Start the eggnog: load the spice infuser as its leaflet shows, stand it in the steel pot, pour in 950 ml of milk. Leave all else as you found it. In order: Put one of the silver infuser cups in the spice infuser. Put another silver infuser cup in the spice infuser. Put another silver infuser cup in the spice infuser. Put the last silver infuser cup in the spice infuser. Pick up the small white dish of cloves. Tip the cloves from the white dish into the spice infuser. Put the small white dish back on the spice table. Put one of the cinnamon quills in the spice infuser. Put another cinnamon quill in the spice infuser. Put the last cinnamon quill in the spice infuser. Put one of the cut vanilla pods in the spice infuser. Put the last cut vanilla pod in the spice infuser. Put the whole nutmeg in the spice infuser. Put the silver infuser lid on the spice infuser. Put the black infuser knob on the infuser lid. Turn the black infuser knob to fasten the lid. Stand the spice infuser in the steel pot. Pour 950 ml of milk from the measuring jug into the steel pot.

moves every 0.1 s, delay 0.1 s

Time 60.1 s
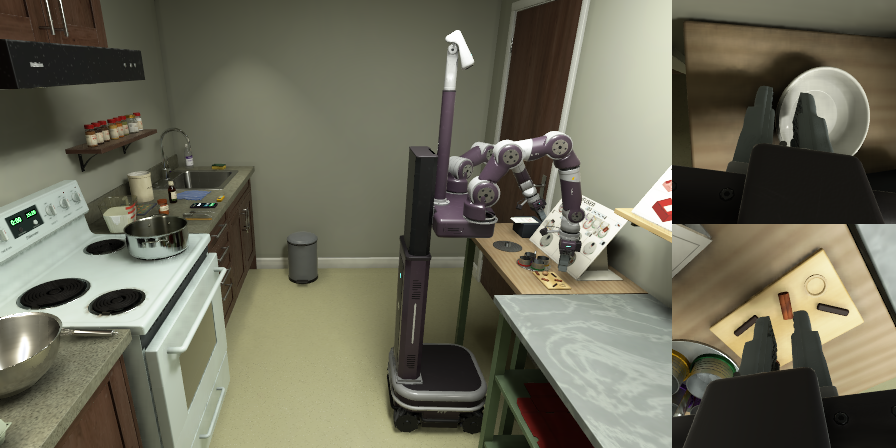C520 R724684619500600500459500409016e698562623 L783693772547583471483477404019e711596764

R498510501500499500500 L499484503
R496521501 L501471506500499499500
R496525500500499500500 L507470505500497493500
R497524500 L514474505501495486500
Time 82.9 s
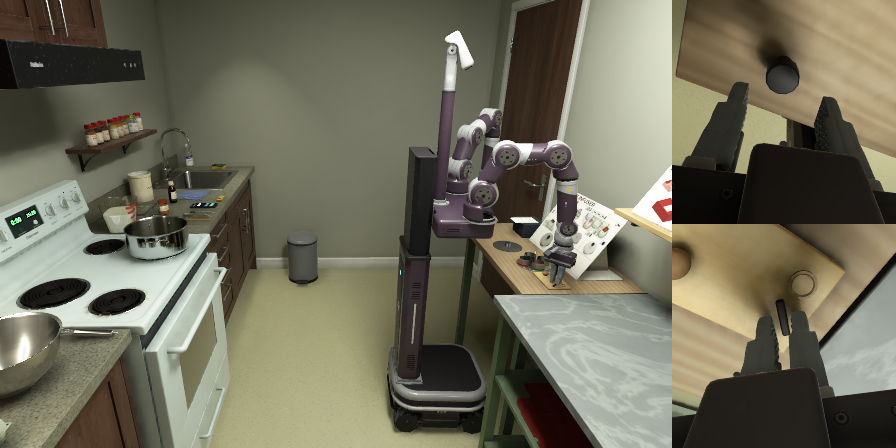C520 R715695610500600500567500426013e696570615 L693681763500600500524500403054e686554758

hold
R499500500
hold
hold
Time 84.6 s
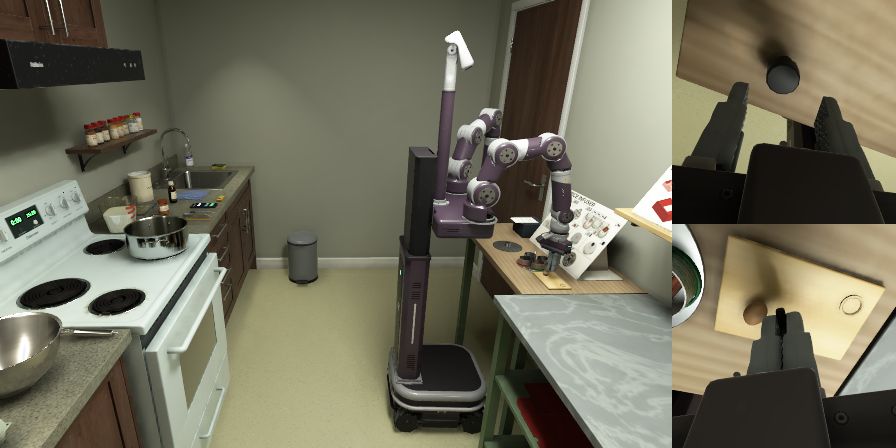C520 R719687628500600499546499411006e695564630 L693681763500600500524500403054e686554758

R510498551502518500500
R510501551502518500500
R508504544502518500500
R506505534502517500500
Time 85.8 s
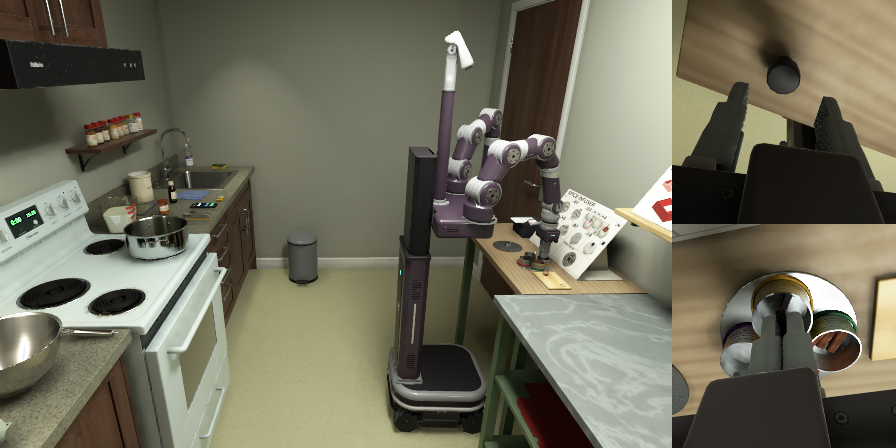C520 R726690660500600500503500400006e698569651 L693681763500600500524500403054e686554758

hold
hold
hold
R499499500
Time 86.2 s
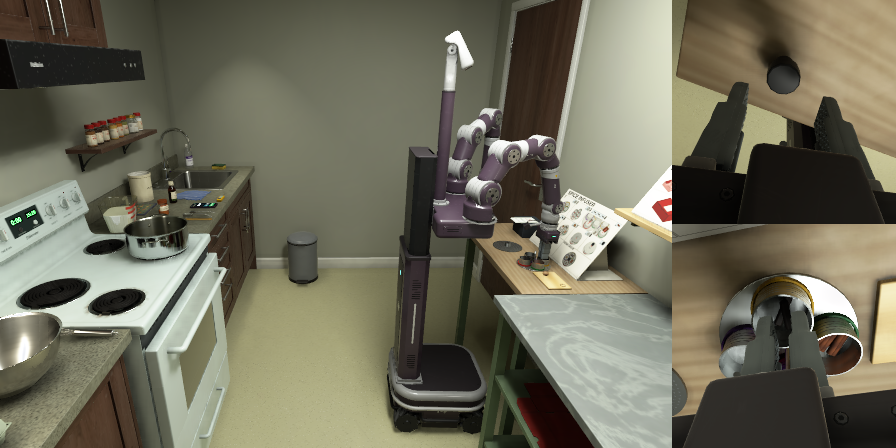C520 R726691660500600500504500400013e698570651 L693681763500600500524500403054e685554758

R499495500
R499490497500502500500
R496490487500507500500
R493492476500513500500
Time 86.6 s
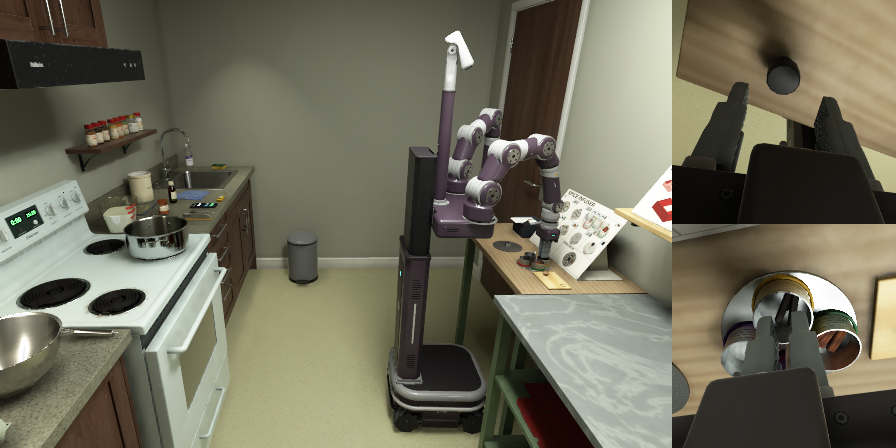C520 R726689660500600500503500400013e697568650 L693681763500600500524500403054e686554758

R490491466500515500500
R488488461500515500511
R488489458500516500500
R488493459500516500500
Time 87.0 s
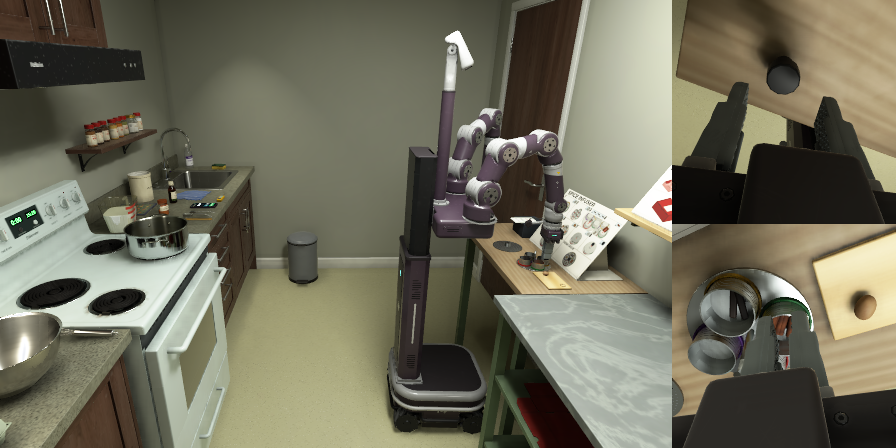C520 R722684647500600501481501402017e694563641 L693681763500600500524500403054e686554758

R489498466499516500500
R492502475499514501500
R495502486499509501500
R498501495
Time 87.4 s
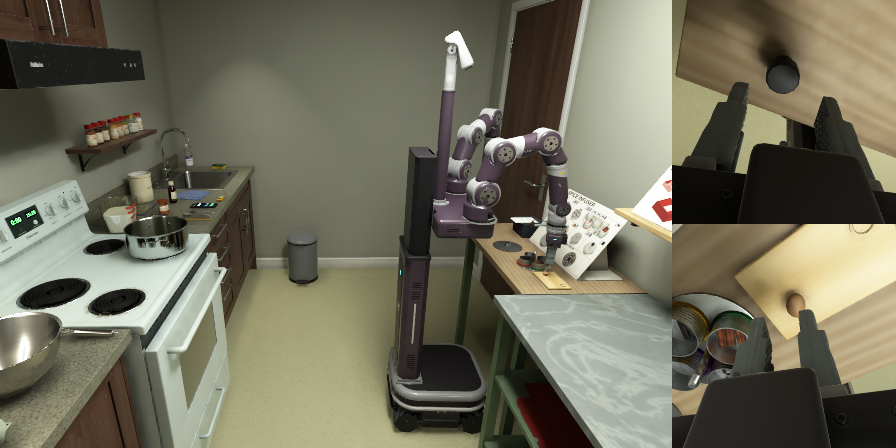C520 R718683632500600501459501409024e693561632 L693681763500600500524500403054e686554758

hold
hold
R496510500500501500500
R493520501500502500500
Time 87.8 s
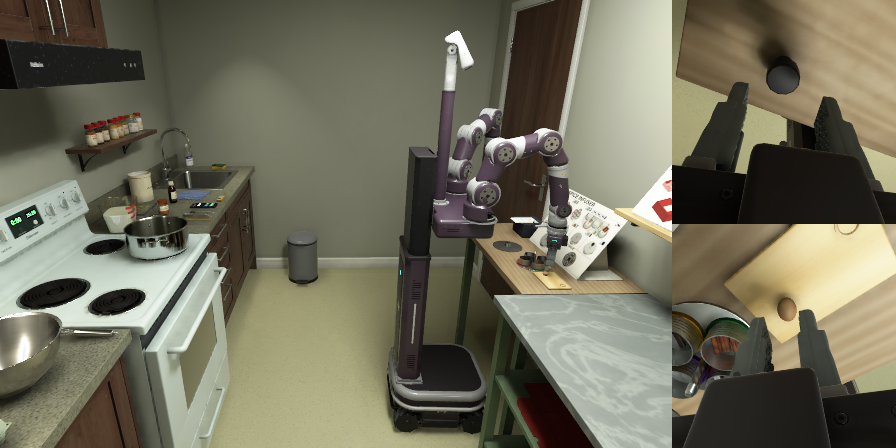C520 R718683631500600500456500410024e693561631 L693681763500600500524500403054e686554758

R495524501500502499500
R497522500
R498515500
R499508500
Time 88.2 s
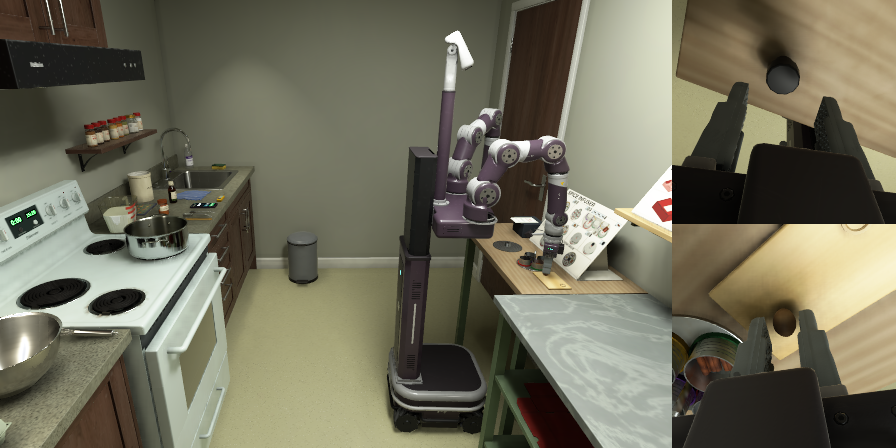C520 R716694631500600500454500411024e698569631 L693681763500600500524500403054e686554758

R499503499
hold
hold
hold
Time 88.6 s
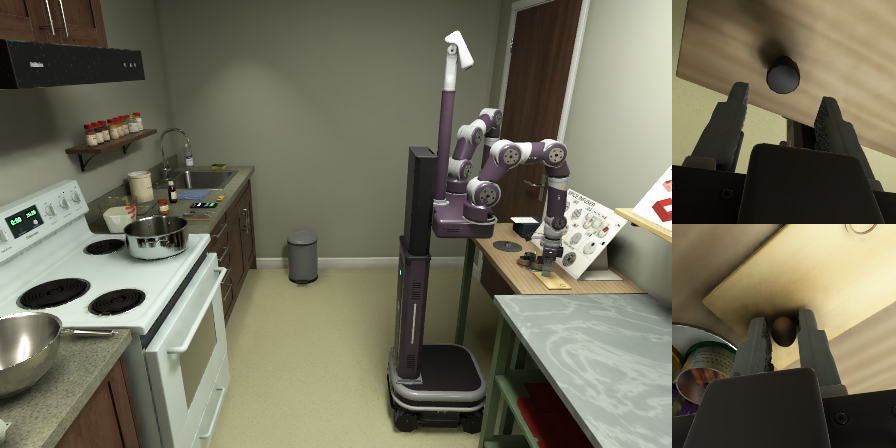C520 R716696631500600500454500411024e699571631 L693681763500600500524500403054e685554758

R499500500500500500490
hold
hold
hold
R499494499500500500496
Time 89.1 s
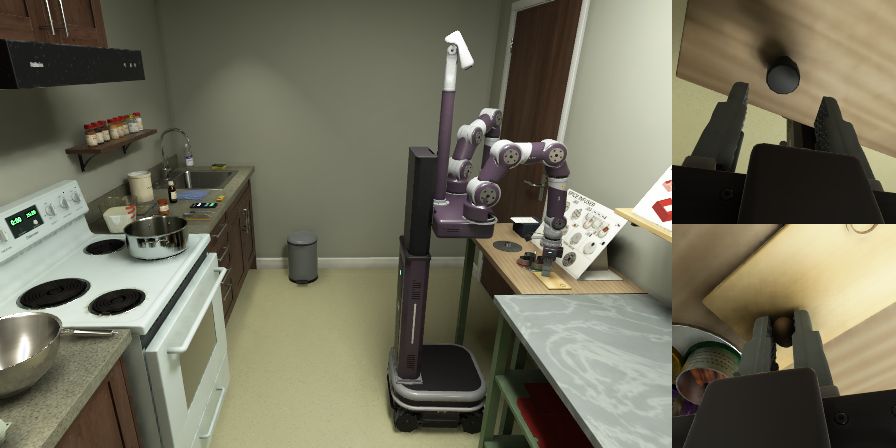C520 R716696631500600500454500411017e699571631 L693681763500600500524500403054e686554758

R499484499
R496480508
R491482522
R487484534
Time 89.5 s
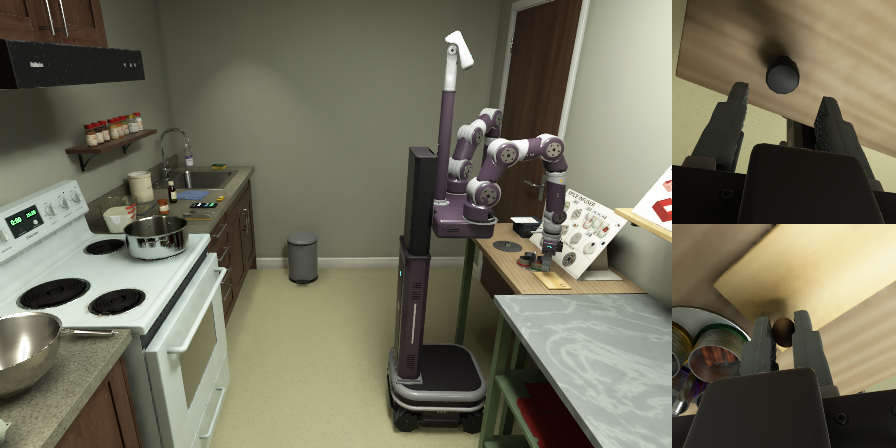C520 R715690634500600500454500411017e696566632 L693681763500600500524500403054e686554758

R486484541
R487486544
R489489546
R496495545
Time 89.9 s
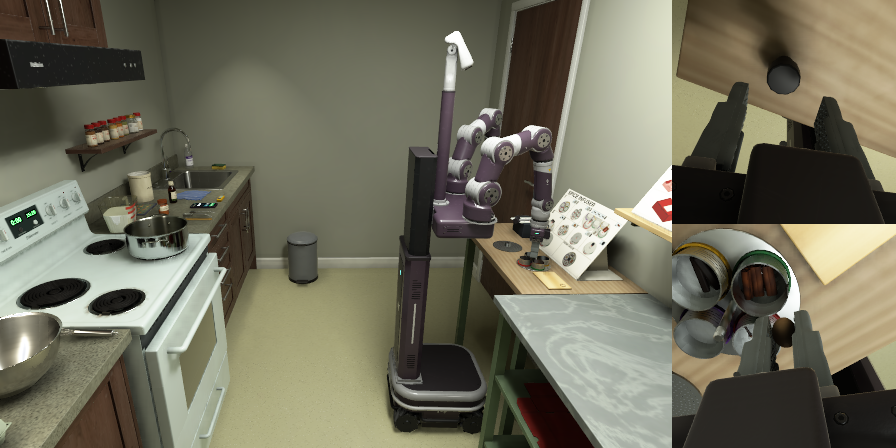C520 R710683652501600499454499411017e689560645 L693681763500600500524500403054e686554758

R506503544
R515510534
R520514520502500500500
R516512508
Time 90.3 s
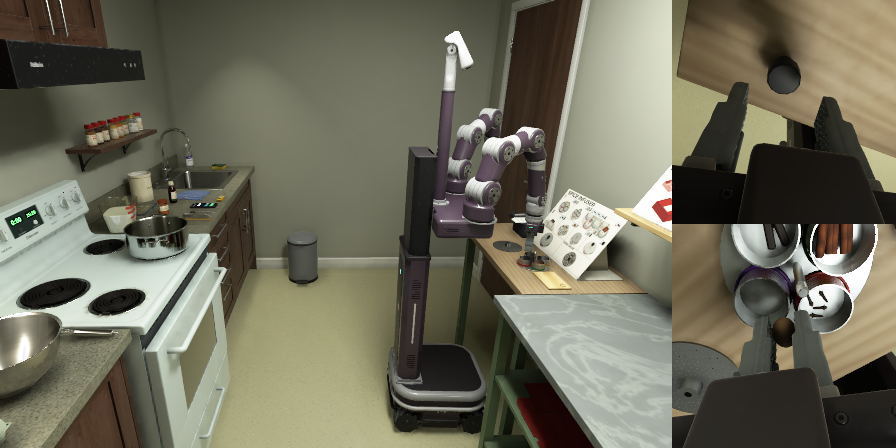C520 R714686669500600499454499411017e689563656 L693681763500600500524500403054e686554758

R507505502
hold
hold
hold
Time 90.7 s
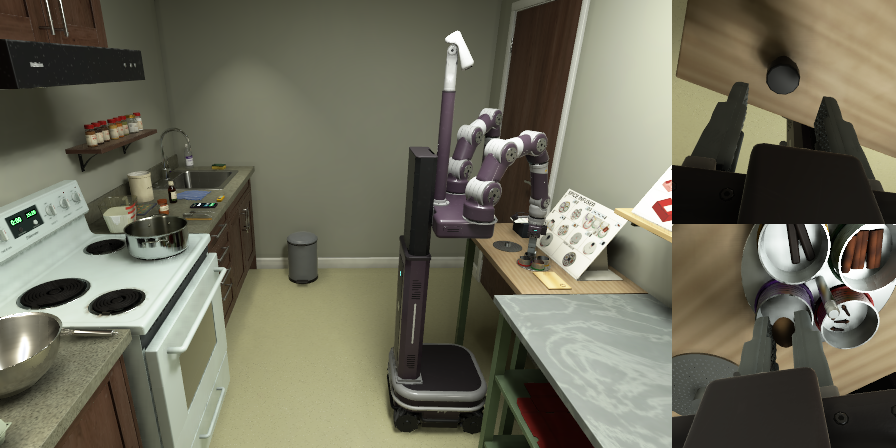C520 R717688670500600500454500411017e692566657 L693681763500600500524500403054e685554758

R499505499
R499509499
R499506499
R500501499500500500510
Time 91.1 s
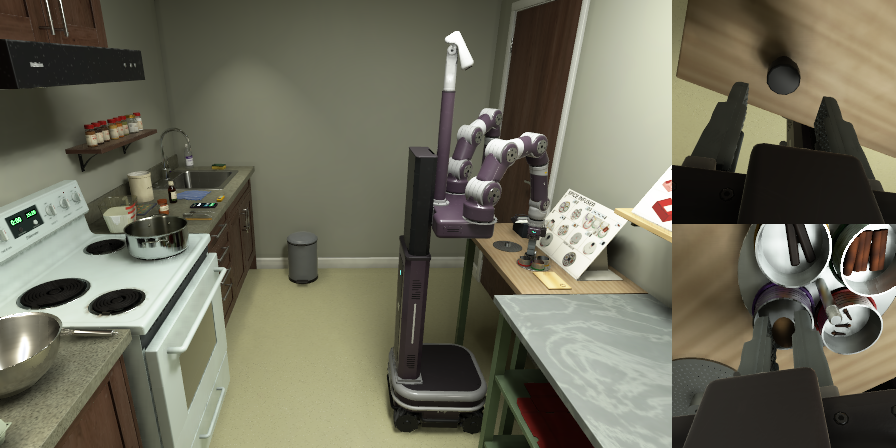C520 R717691670500600500454500411017e693568658 L693681763500600500524500403054e686554758

R499499499500500500507
R499498499
R499495499
R499491502
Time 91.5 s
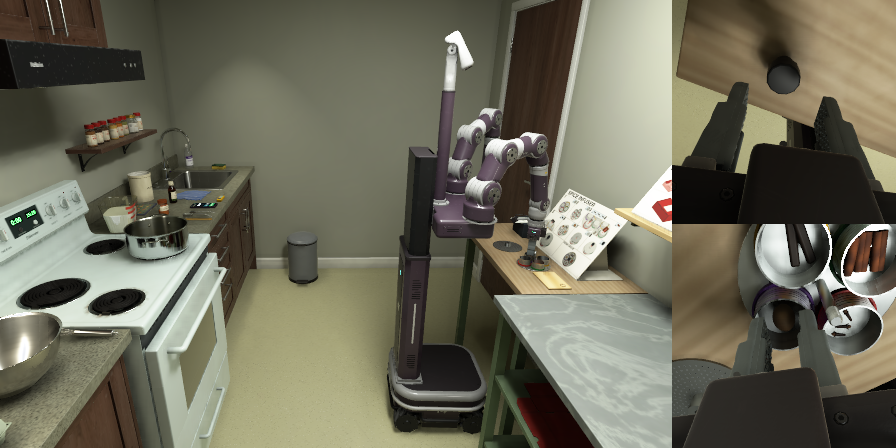C520 R717690670500600500454500411024e693568658 L693681763500600500524500403054e686554758

R496491515500499500500
R492493530
R489492542
R488490549501499500522
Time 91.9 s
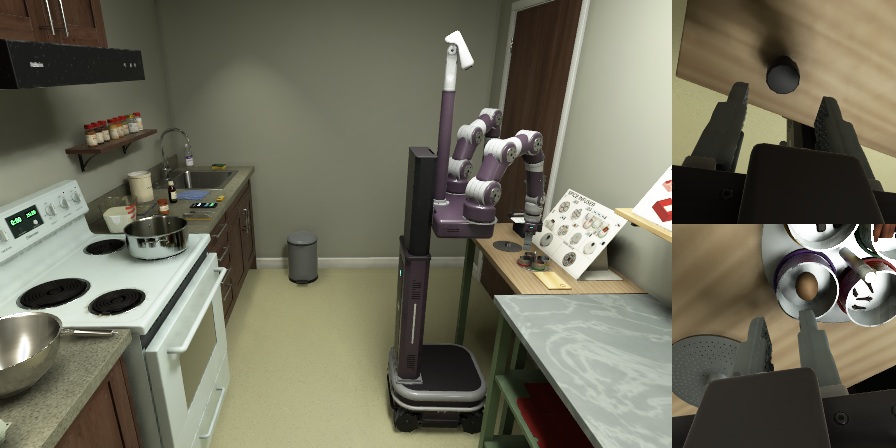C520 R715687679500600499455499411024e690566662 L693681763500600500524500403054e685554758

R487491551
R487494549501499500500
R489499542
R492503533501499501500
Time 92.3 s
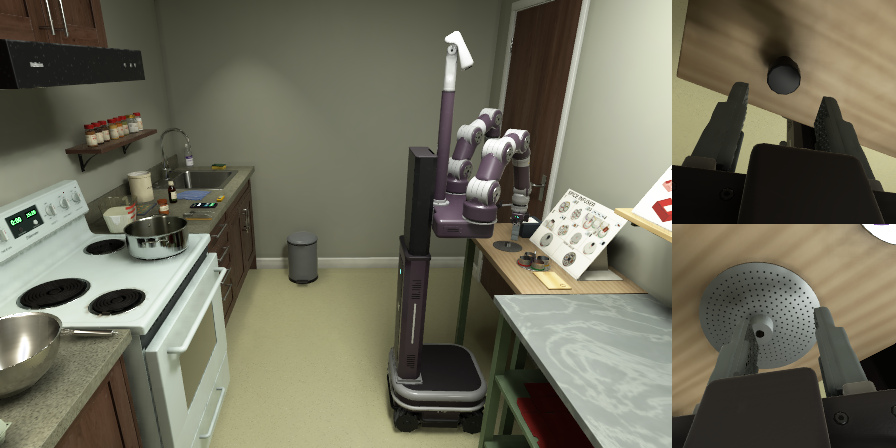C520 R710684702501600499456500410046e684567674 L693681763500600500524500403054e686554758

R495502519
hold
hold
hold
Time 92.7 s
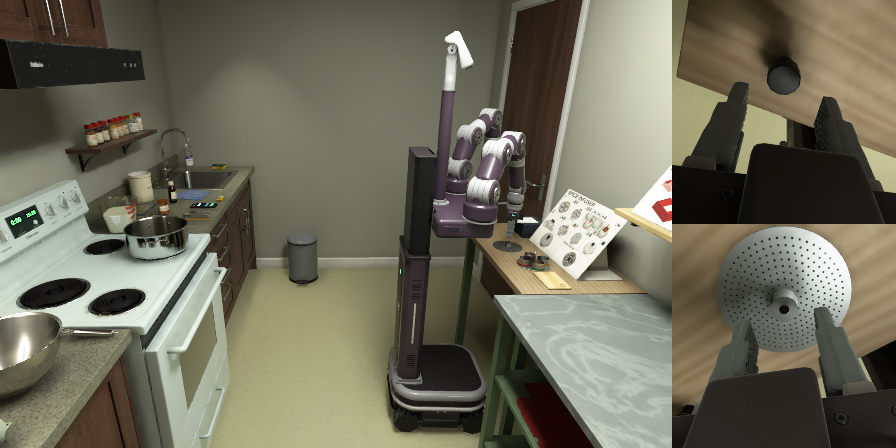C520 R708685709500600500457500410046e682570679 L693681763500600500524500403054e686554758

R498511500
R497522501
R498525500
R499523499
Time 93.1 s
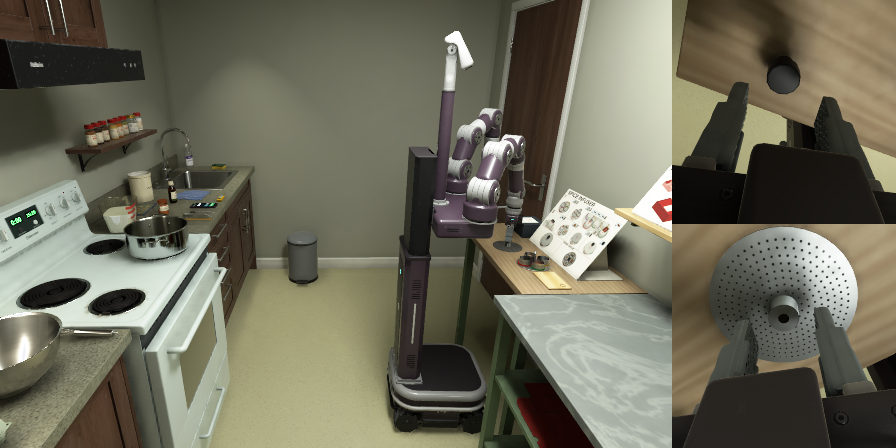C520 R708691709500600500457500410046e684574680 L693681763500600500524500403054e686554758

R499516499
R499509499
hold
hold
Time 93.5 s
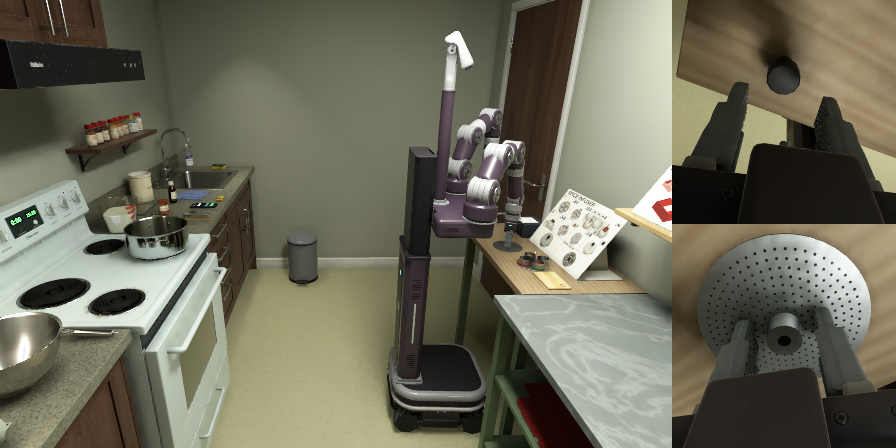C520 R708698709499600500457500410046e685580682 L693681763500600500524500403054e685554758

hold
R499499499500500499472
hold
hold
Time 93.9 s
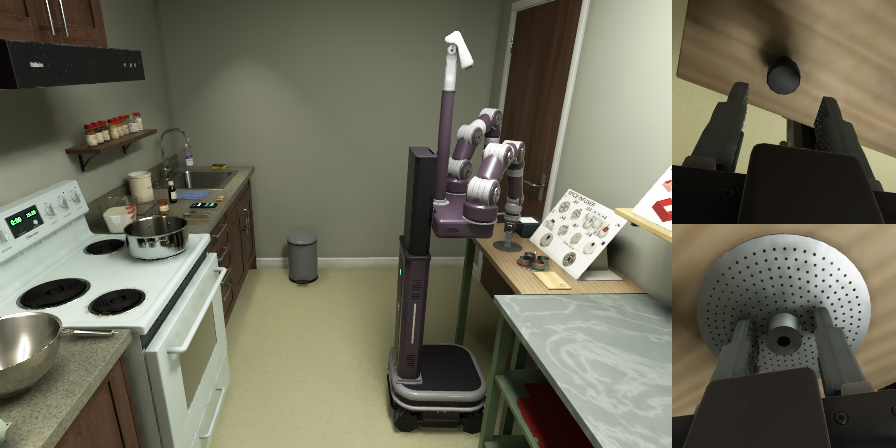C520 R708698709500600500457500410029e685580682 L693681763500600500524500403054e686554758

hold
R500498499
R500490499500500500491
R500479498
R504471493
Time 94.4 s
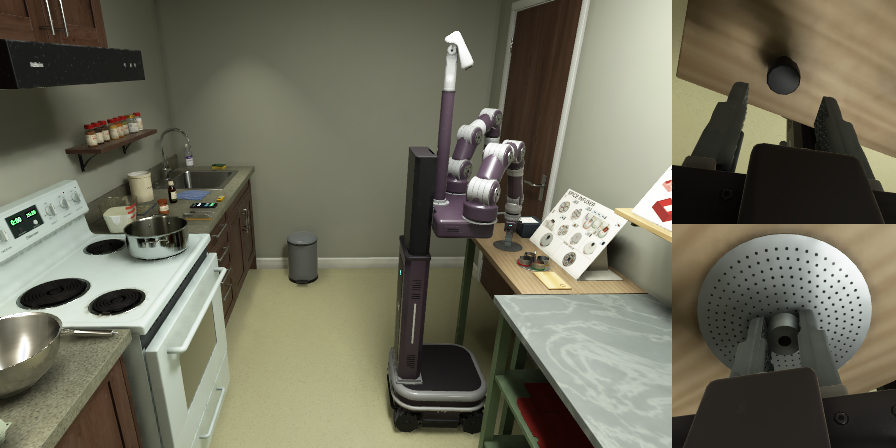C520 R708696709500600500457500410024e685578682 L693681763500600500524500403054e686554758

R509466487
R513462482
R516463478
R517476478
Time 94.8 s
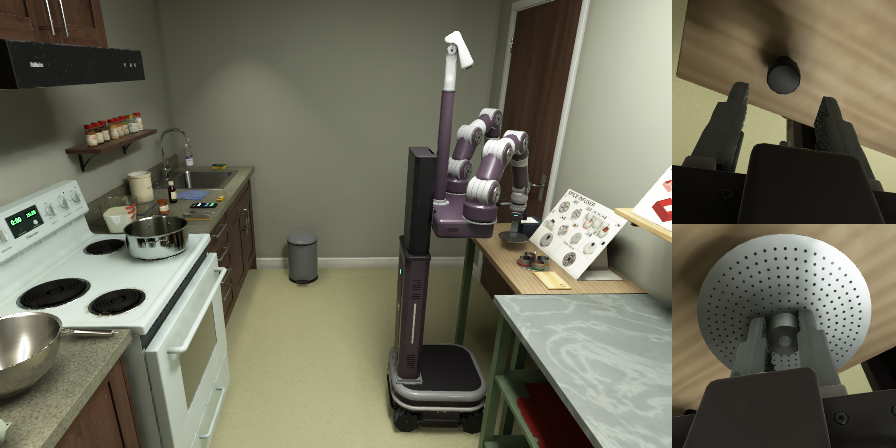C520 R712682704501600501457501410024e684567675 L693681763500600500524500403054e686554758

R515491480
R509498488
hold
hold
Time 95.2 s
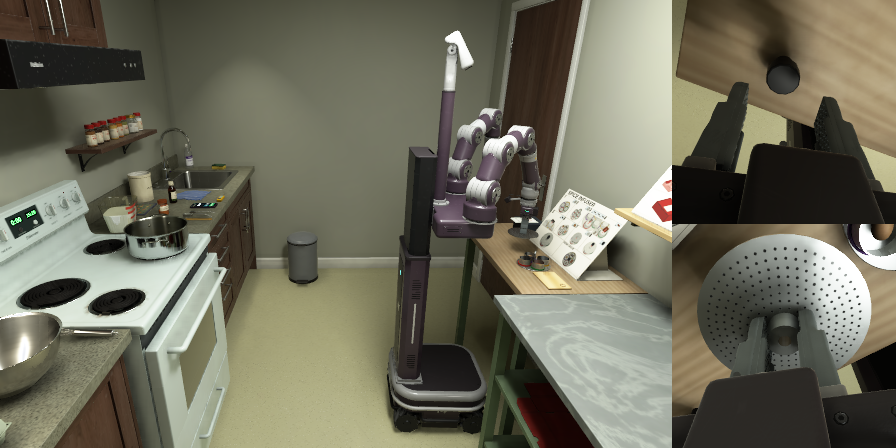C520 R718676697500600500457500410024e686563669 L693681763500600500524500403054e686554758

hold
R498500486
R498500471
R498500460
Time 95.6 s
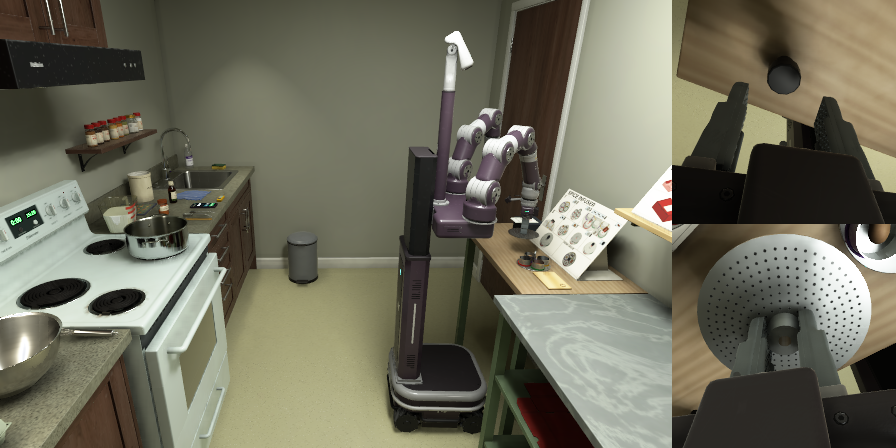C520 R718676694500600500457500410024e686562668 L693681763500600500524500403054e686554758

R498500452
R498501449
R498503450
R498504456
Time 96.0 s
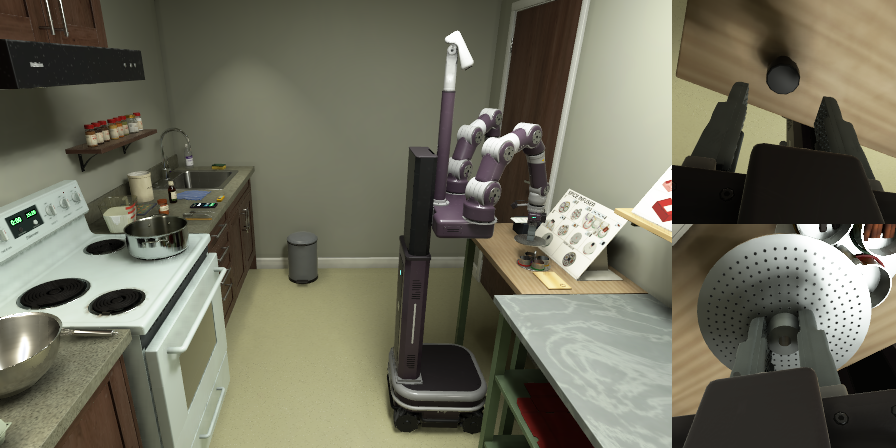C520 R718677675500600501457501410024e687559657 L693681763500600500524500403054e686554758

R498505466
R498506480
R498507493
R499507499
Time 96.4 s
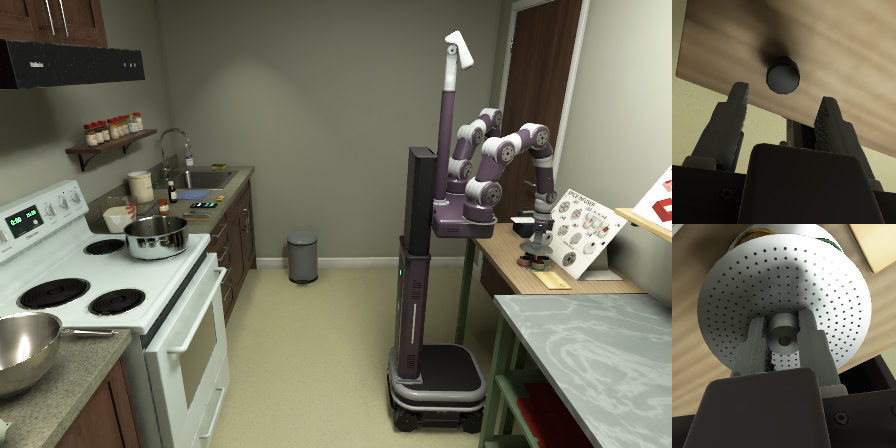C520 R717679660500600501457500410024e689559649 L693681763500600500524500403054e686554758

R499506500
R499506500
R499505499
R499503499
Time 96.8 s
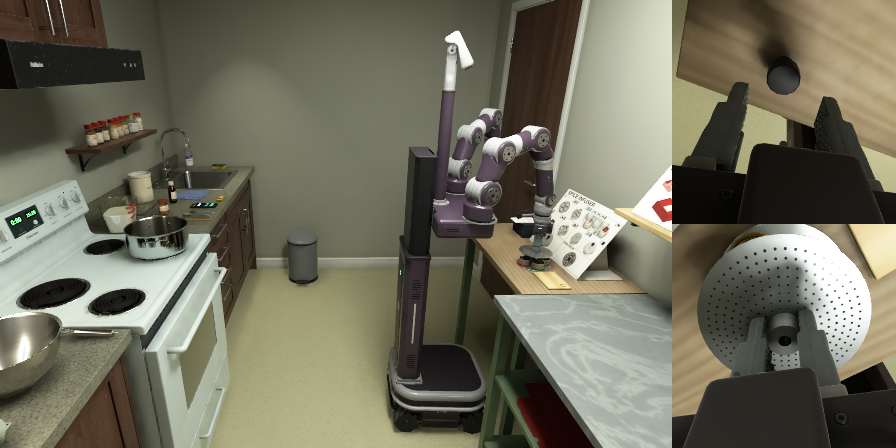C520 R717683660500600500457500410024e691561650 L693681763500600500524500403054e686554758

hold
hold
hold
hold
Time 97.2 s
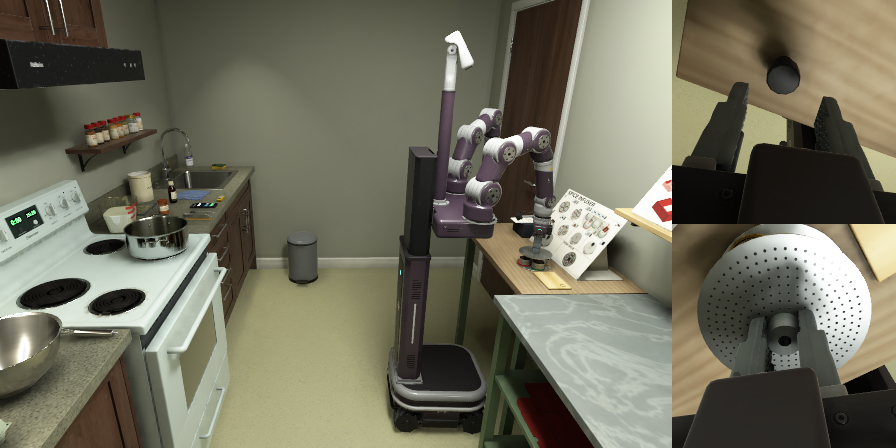C520 R717684660500600500457500410024e691562650 L693681763500600500524500403054e686554758

hold
hold
hold
hold
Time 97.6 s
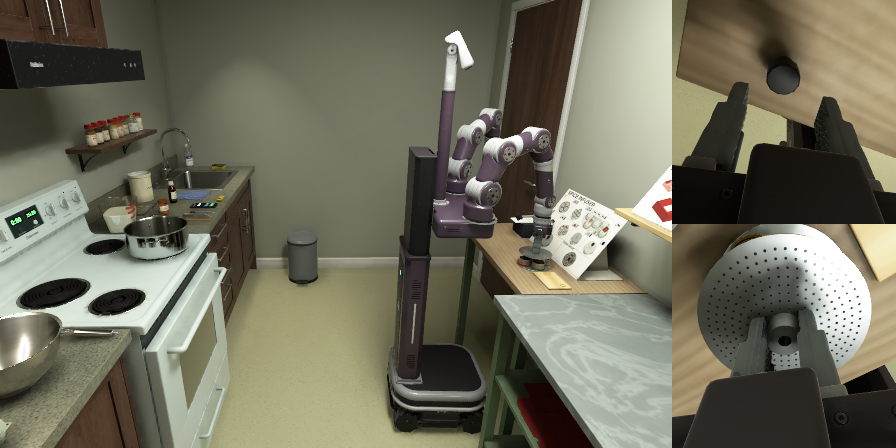C520 R717684660500600500457500410024e691562650 L693681763500600500524500403054e686554758

R499507499 L499513500
R499514499 L500526500
R499514499 L500528500
R499510499 L500525499
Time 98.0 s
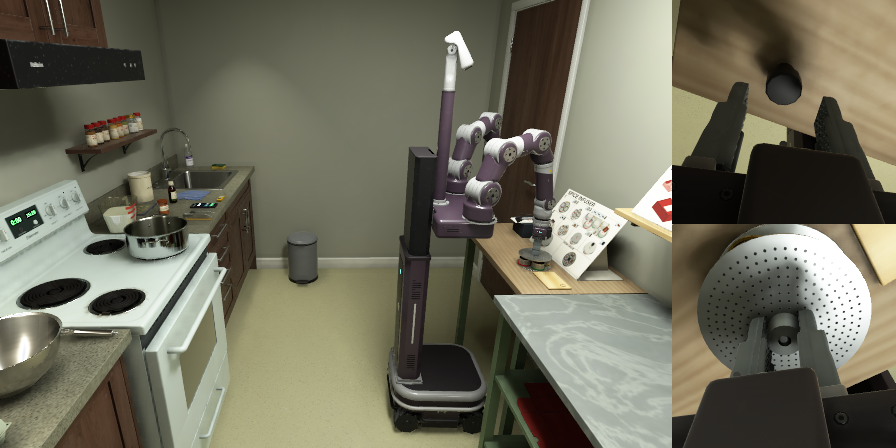C520 R717687660500600500457500410024e693565651 L693687763500600500524500403054e686560758

R499504499 L499516499
R499501499500500500516 L498507499
L499502499
hold
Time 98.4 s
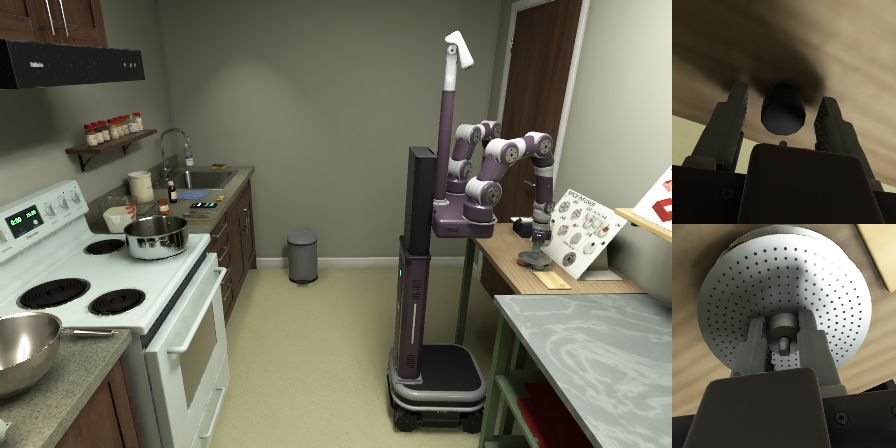C520 R717690660500600500457500410028e695567652 L693695763500600500524500403054e686569758

hold
R499497500 L499499500500500500468
R499487500
R499477497 L498497499
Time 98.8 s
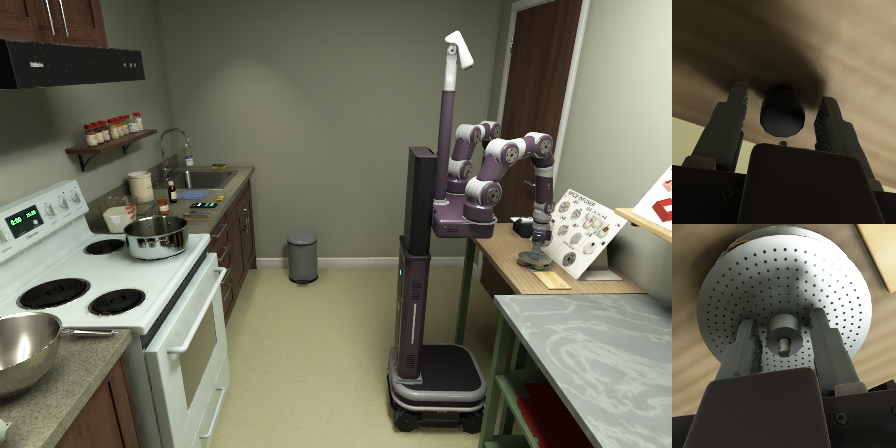C520 R717690660500600500457500410040e695567652 L694696763500600500524500403043e686569758

R499471488 L499489499
R500468477 L501481497
R501470466500500500500 L512483487501500501500
R502474459 L523489475
